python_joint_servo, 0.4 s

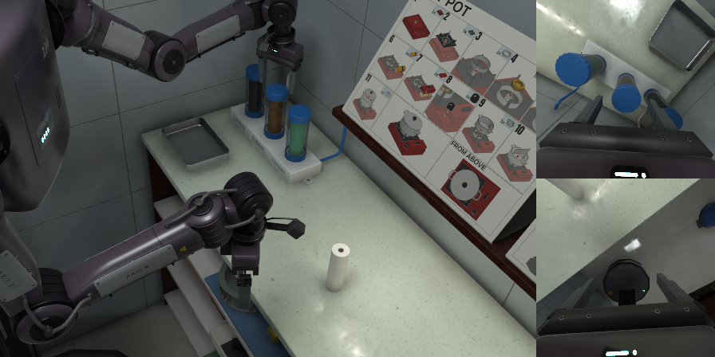R joints 8 -4 -27 98 -1 -107 28, 443 -30 175, 0 0 -100, 0 -100 0, 110. L joints 39 28 41 50 -55 -99 -116, 515 579 207, 0 0 -100, -84 55 0, 81. Torso joints 891. Base. Camera 437 -746 1082, 4 74 -67, 100 -1 5
right.servo_j([0.137, -0.074, -0.474, 1.714, -0.011, -1.868, 0.490])
right.gripper.move(0.110)
left.servo_j([0.674, 0.482, 0.709, 0.869, -0.961, -1.729, -2.021])
left.gripper.move(0.081)
torso.move(0.891)
base.move(0.000, 0.000, 0.000)

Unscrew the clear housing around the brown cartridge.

right.servo_j([0.136, -0.074, -0.473, 1.715, -0.011, -1.867, 0.489])
left.servo_j([0.632, 0.539, 0.580, 0.749, -0.883, -1.538, -2.037])
left.gripper.move(0.072)
